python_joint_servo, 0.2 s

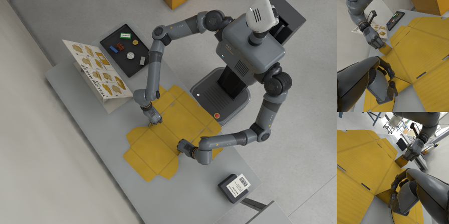R joints 52 45 -51 89 91 -61 -56, 616 -77 62, 17 2 -98, -6 100 1, 0, tips 18 36 107, 24 51 108, 6 44 66, -13 41 58. L joints 26 33 -17 100 65 -80 -52, 593 159 64, 18 2 -98, -16 99 -1, 0, tips 17 -36 107, 24 -50 108, 6 -44 65, -13 -42 57. Torso joints 614. Base. Camera 736 195 1511, -14 -17 -97, -77 64 0
right.servo_j([0.907, 0.782, -0.891, 1.546, 1.580, -1.071, -0.972])
right.gripper.move(0.000)
right.move_thumb(0.018, 0.036, 0.107)
right.move_index(0.024, 0.051, 0.108)
right.move_middle(0.006, 0.044, 0.066)
right.move_ring(-0.013, 0.041, 0.058)
left.servo_j([0.457, 0.568, -0.295, 1.741, 1.126, -1.401, -0.909])
left.gripper.move(0.000)
left.move_thumb(0.017, -0.036, 0.107)
left.move_index(0.024, -0.050, 0.108)
left.move_middle(0.006, -0.044, 0.065)
left.move_ring(-0.013, -0.042, 0.057)
torso.move(0.614)
base.move(0.000, 0.000, 0.000)

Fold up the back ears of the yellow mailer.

right.servo_j([0.841, 0.891, -0.850, 1.605, 1.592, -1.045, -0.948])
right.move_thumb(0.019, 0.045, 0.103)
right.move_index(0.023, 0.043, 0.103)
right.move_middle(0.006, 0.044, 0.064)
left.servo_j([0.576, 0.482, -0.362, 1.611, 1.125, -1.401, -0.972])
left.move_thumb(0.018, -0.045, 0.102)
left.move_index(0.023, -0.041, 0.102)
left.move_middle(0.006, -0.045, 0.063)
